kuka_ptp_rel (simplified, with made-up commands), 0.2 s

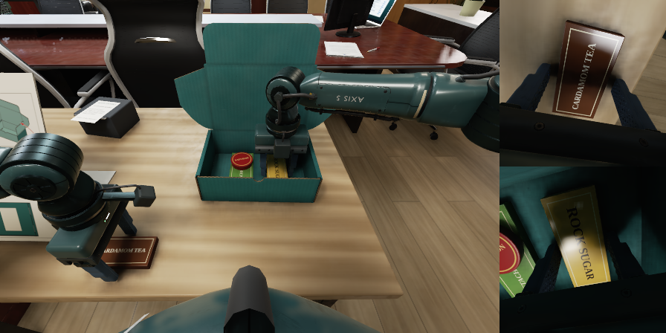R joints 95 22 -100 87 -85 83 -114, 490 -68 18, 0 -1 -100, -3 -100 1, 56. L joints 95 69 -100 142 88 -86 -17, 286 234 16, -1 0 -100, -100 -1 1, 75. Torso joints 263. Base. Head 0 44. Camera 111 0 395, 72 0 -69, 0 -100 0

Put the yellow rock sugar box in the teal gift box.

R: PTP_REL {A1 0.06, A2 0.00, A3 0.03, A4 0.03, A5 0.04, A6 0.06, A7 0.03}
R: GRIP(63.2)
L: PTP_REL {A1 1.85, A2 0.00, A3 -1.83, A4 0.12, A5 0.27, A6 0.63, A7 -0.17}
L: GRIP(46.3)
